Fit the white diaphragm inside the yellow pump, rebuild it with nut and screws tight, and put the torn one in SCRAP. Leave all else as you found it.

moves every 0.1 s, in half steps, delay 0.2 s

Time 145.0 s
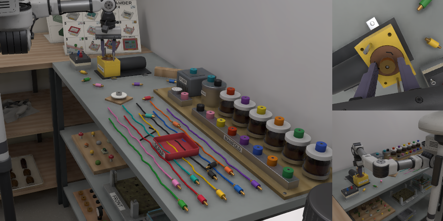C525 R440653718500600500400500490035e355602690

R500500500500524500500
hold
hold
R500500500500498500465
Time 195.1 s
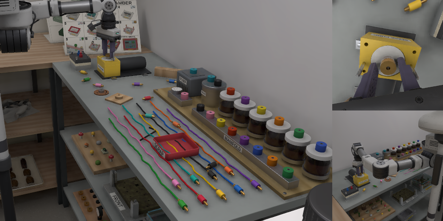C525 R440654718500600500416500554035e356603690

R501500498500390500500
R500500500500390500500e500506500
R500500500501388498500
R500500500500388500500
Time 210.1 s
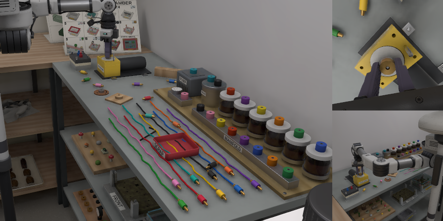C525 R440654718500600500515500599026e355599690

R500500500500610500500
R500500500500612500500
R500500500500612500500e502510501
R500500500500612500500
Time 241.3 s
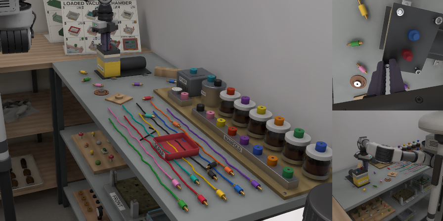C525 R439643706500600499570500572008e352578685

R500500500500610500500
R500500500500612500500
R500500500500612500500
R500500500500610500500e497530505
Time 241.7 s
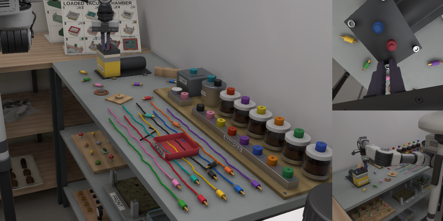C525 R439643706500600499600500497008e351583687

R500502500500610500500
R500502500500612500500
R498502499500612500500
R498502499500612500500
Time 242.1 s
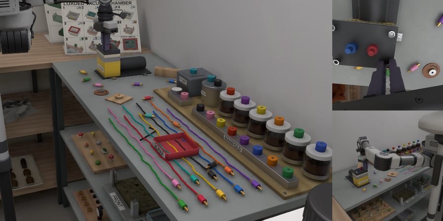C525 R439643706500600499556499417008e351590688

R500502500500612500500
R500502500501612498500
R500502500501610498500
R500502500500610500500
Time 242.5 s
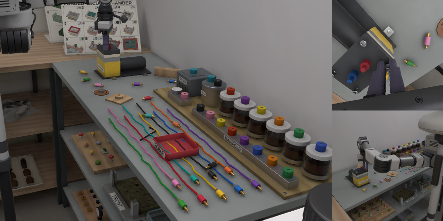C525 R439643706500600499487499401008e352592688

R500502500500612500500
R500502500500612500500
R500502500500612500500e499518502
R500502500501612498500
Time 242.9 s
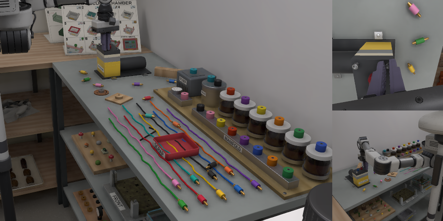C525 R439643706500600499418499443008e352595689

R500502500501612498500
R500502500501610498500
R500502500500610500500
R500502500500610500510
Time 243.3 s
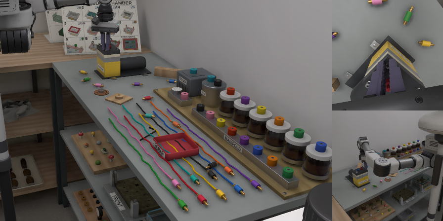C525 R439643706500600499403500523008e352598689

R500502500500598500508
R500502500500578500500e502512501
R500502500500544500500
hold
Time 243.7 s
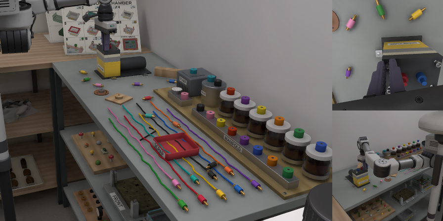C525 R438643706500600499445501584013e352599689

R501498498500502500500
hold
R500500500
hold
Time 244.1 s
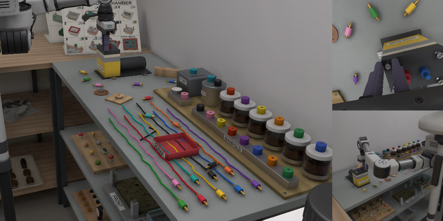C525 R439643706500600499457501590016e352600689

hold
R500500500500462500500
R500500500500424500500
R500500500500404500500
R500500500500394500500
R500500500500390500500
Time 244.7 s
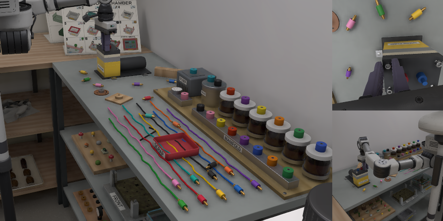C525 R439643706500600499427501568016e352599689

R500500500500388500500
R500500500500388500500
R500500500500388500500e500496500
R500500500500390500500
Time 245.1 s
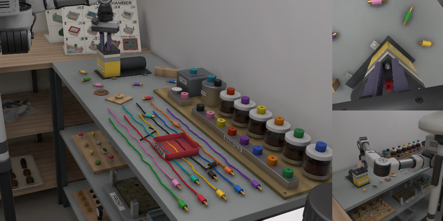C525 R439643706500600499400500503016e352597689

R500500500500390500500
R500500500500388500500
R500500500500388500500
R500500500500388500500
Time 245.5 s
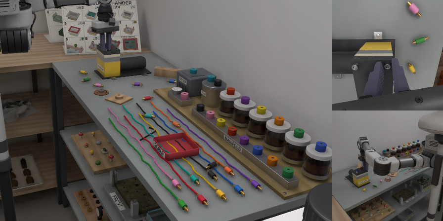C525 R439643706500600499430499428016e352595689

R499500502500388500500
R500500500500390500500
R500500500500390500500
R500498500500388500500
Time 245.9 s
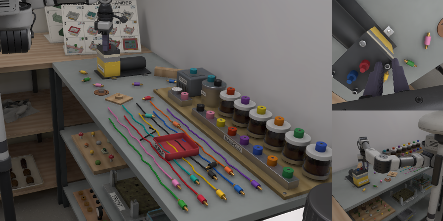C525 R439643706500600499517499402016e351591688

R500498500501388498500
R500500500500388500500
R500500500500388500500
R500500500500390500500
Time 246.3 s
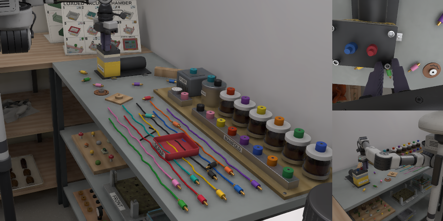C525 R439643706500600499579500438016e351588687

R500500500500390500500e502484496
R499500502500388500500
R500500500500388500500
R500500500500388500500
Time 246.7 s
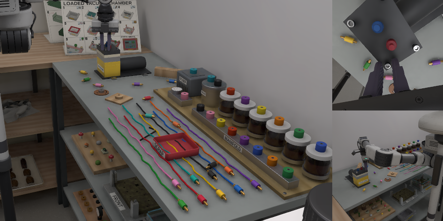C525 R439643706500600499599500517016e351583687

R500500500500394500484
R500500500500418500500
R500498500500450500500
R500500500500496500500
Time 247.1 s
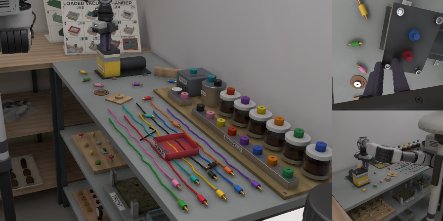C525 R439643706500600499555501584016e352578685

R500500500500536500500
R500500500500574500500
R500500500500600500500e495532509
R500502500500610500500
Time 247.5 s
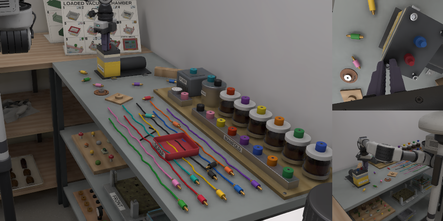C525 R439643706500600499547501588008e352577685

R500502500500610500500
R500502500500610500500
R500502500500612500500
R500502500500612500500
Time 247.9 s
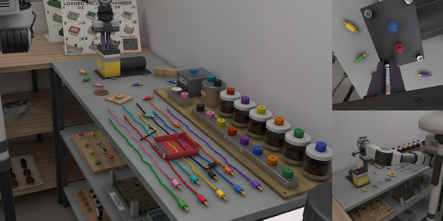C525 R439643706500600500596500529008e351583686

R500502500500610500500
R500502500500610500500e500526504
R498502499500612500500
R498502499500612500500
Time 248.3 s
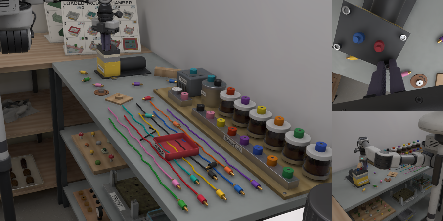C525 R439643706500600499586500449008e351587687

R498502499500612500500
R500502500500612500500
R500502500500612500500
R500502500500610500500
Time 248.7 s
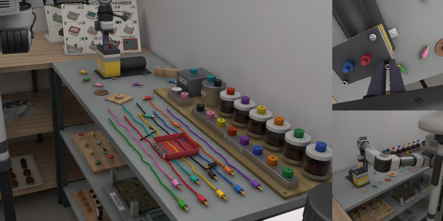C525 R439643706500600499519499402008e351591688

R500502500500610500500
R500502500500612500500
R500502500500612500500e501522503
R500502500500612500500
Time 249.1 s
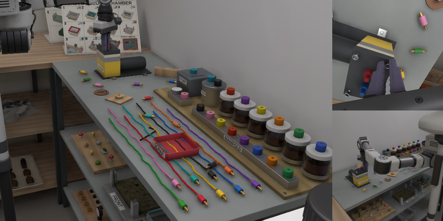C525 R439643706500600499440499420008e352594689

R500502500501612498500
R500502500501610498500
R500502500500610500500
R500502500500612500500
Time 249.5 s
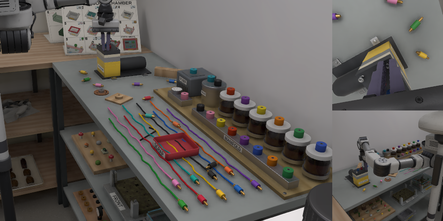C525 R439643706500600499400500501008e352598689

R500502500500610500510
R500502500500598500508
R500502500500580500500
R500502500500548500500
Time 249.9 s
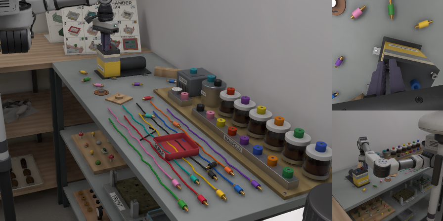C525 R439643706500600499432500574008e352599689

hold
hold
hold
hold
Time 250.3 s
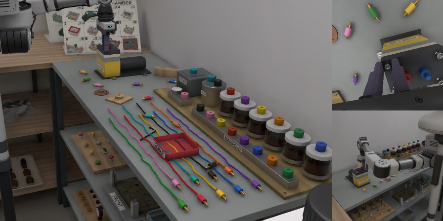C525 R439643706500600499457501590016e352600689

hold
R500500500500460500500
R500500500500418500500e500500500
R500500500500398500500
R500500500500392500500
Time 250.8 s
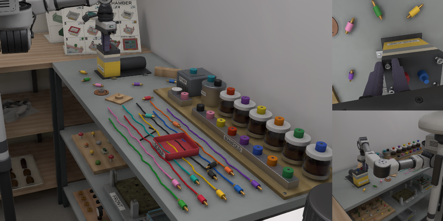C525 R439643706500600499439500579016e352599689

R500500500500388500500
R500500500500388500500
R500500500500388500500
R500500500500388500500
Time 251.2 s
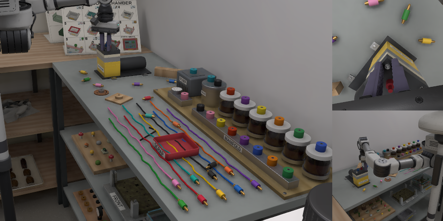C525 R439643706500600499401500510016e352598689

R500500500500390500500
R500500500500390500500
R500498500500388500500
R500498500500388500500
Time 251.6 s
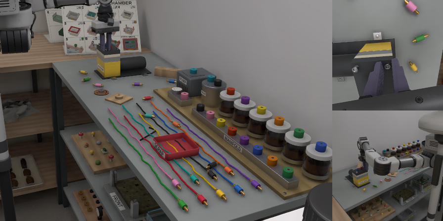C525 R439643706500600499425499433016e352596689

R500500500500388500500e498496499
R500500500500388500500
R500500500500390500500
R500500500500390500500
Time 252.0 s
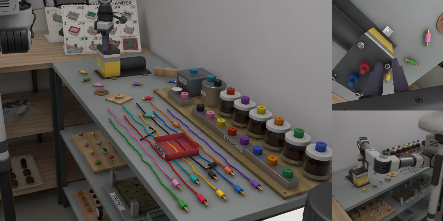C525 R439643706500600499500499400016e352593688

R500500500500388500500
R499500502500388500500
R500500500500388500500
R500500500500388500500
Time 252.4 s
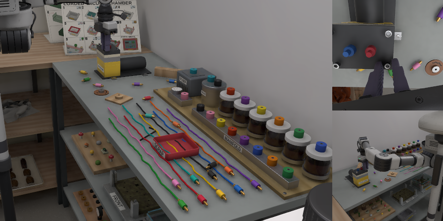C525 R439643706500600499574500433016e351590688

R500500500500390500500
R500500500500390500500
R500500500500388500500
R500498500500388500500
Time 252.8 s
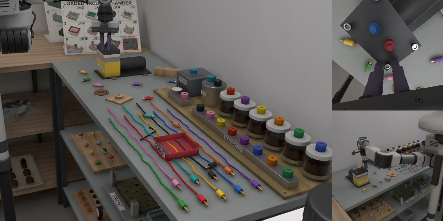C525 R439643706500600499600500510016e351585687

R500500500500388500500
R500500500500394500484
R500500500500416500500
R500500500500444500500
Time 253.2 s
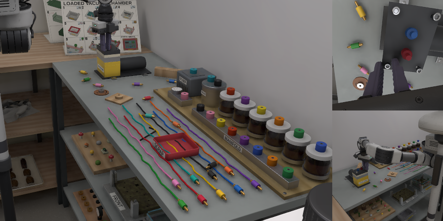C525 R439643706500600499559501580016e352580686

R500500500500484500500e500502500
R500500500500520500500
R500500500500562500500
R500500500500592500500
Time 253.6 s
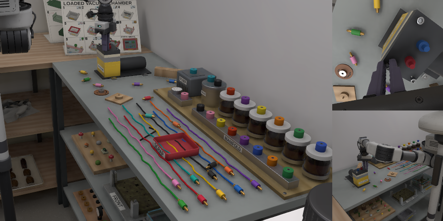C525 R439643706500600499533501594008e352577685

R500500500500606500500
R500500500500608500500
R500500500500608500500e496530507
R500500500500608500500
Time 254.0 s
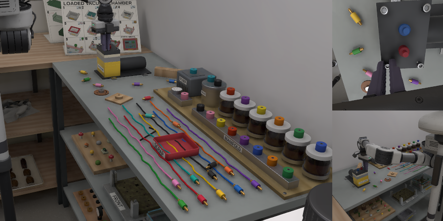C525 R439643706500600499585500552008e352581686

R500500500500608500500
R500500500500608500500
R500500500500608500500
R500500500500608500500
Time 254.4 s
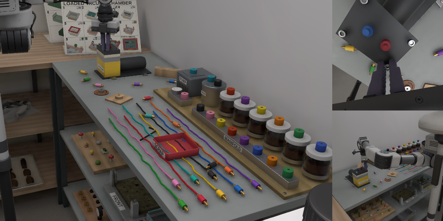C525 R439643706500600499597500474008e351586687

R500500500500608500500
R500500500500608500500
R500500500500608500500e503520504
R500500500500608500500
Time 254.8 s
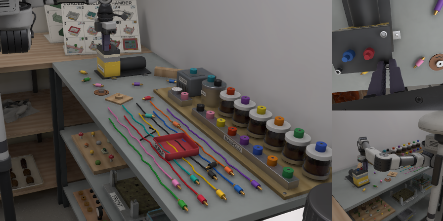C525 R439643706500600499548499412008e351590688

R500500500500608500500
R500500500501608498500
R500500500501608498500
R500500500500608500500
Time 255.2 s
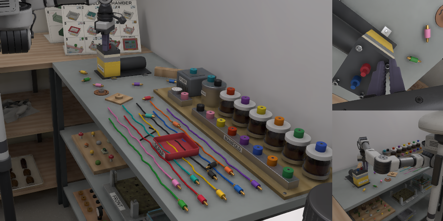C525 R439643706500600499469499405008e352593688

R500500500500608500500
R500500500500608500500e499520502
R500500500500608500500
R500500500500608500500
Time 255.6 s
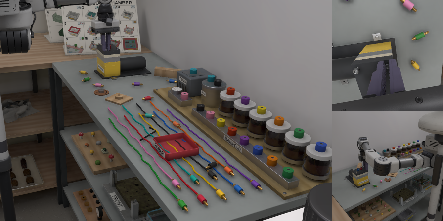C525 R439643706500600499410500456008e352596689

R500500500500610500500
R501500498500610500500
R501500498500610500500
R500500500500606500510
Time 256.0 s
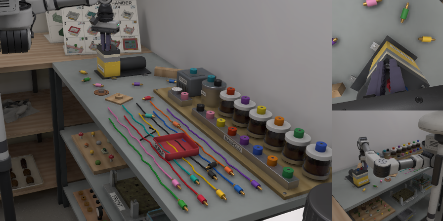C525 R439643706500600499406500534009e352599689

R500500500500586500507
R500500500500560500500
R500500500500530500500
hold
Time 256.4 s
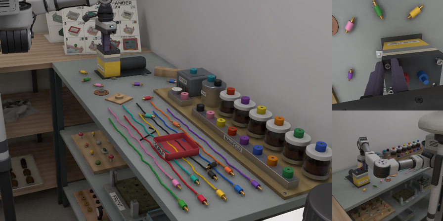C525 R439643706500600499449501586019e352600689

hold
hold
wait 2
R500498500500458500500
R500496500500412500500e500498500
